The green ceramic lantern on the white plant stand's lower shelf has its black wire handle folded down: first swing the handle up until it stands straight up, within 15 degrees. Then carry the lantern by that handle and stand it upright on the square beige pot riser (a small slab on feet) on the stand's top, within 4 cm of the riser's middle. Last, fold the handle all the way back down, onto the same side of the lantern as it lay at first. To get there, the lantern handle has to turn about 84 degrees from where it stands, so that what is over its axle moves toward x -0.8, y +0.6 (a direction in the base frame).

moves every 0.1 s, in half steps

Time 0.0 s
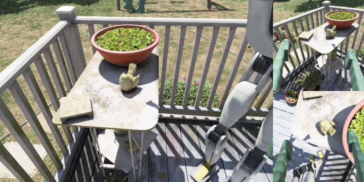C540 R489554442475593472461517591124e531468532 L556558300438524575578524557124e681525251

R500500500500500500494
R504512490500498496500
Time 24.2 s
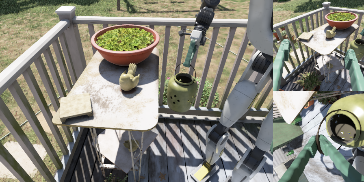C540 R554623449464572440537570561000e581513548 L556556300438524575578524557124e680530256

hold
R500494500
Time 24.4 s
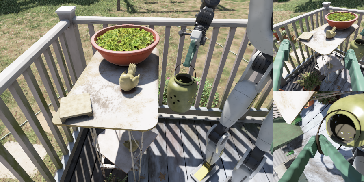C540 R554623449464572440537570561000e581513548 L556556299438524575578524557124e680530256

hold
hold
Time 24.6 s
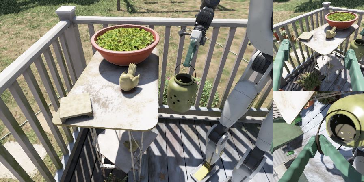C540 R554623449464571440537570561000e581513548 L556556300438524575578524557124e680530256

R501494494500498500500
R505494487
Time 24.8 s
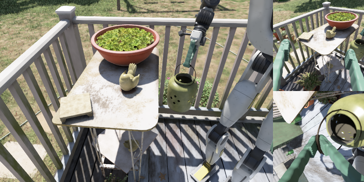C540 R554623448465572440536570562000e581513548 L556556300438524575578524557124e680530256

R507494476500496500500
R508494465500494500500
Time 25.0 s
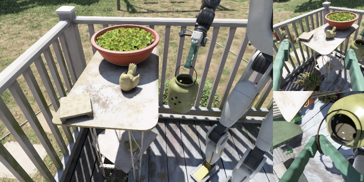C540 R555623445466572439535570563000e582515548 L556556300438524575578524557124e680530256

R508492454499492502500
R508490445497490501500
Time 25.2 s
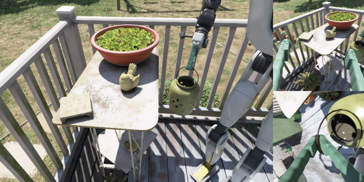C540 R555623441467572439533570563000e582518547 L556556300438524575578524557124e680530256

R507488435497488501500
R506488425497486501500
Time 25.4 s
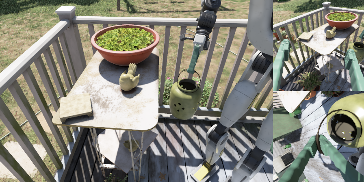C540 R556623434469571437530570564000e582523545 L556556300438524575578524557124e680530256

R505484413497486501500
R506482404496484500500
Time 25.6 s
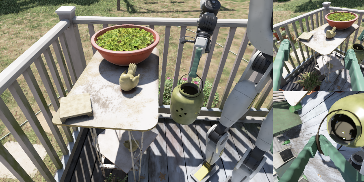C540 R557621422473570434526571565000e582530543 L556556300438524575578524557124e680530256

R501478400495484502500
R497474400495482502500
